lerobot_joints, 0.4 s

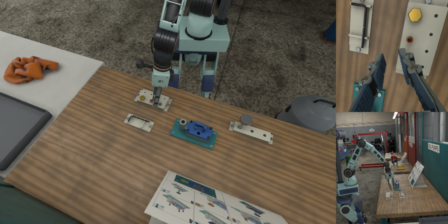R joints 23 24 1 117 -12 29 -107, 461 -207 77, 14 -16 -98, -99 -9 -13, 28. Torso joints 368. Base. Camera 888 -139 681, -52 -1 -85, -4 100 1
{"j1.pos": 22.9, "j2.pos": 23.6, "j3.pos": 0.5, "j4.pos": 117.0, "j5.pos": -12.1, "j6.pos": 28.8, "j7.pos": -107.1, "grip.pos": 20, "t1.pos": 368.0, "forward.pos": 0.0, "left.pos": 0.0, "turn_left.pos": 0.0}

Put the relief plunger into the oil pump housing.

{"j1.pos": -5.5, "j2.pos": 20.0, "j3.pos": -11.0, "j4.pos": 130.3, "j5.pos": -60.6, "j6.pos": 29.9, "j7.pos": -55.6, "grip.pos": 23, "t1.pos": 367.4, "forward.pos": 0.0, "left.pos": -0.1, "turn_left.pos": 0.0}
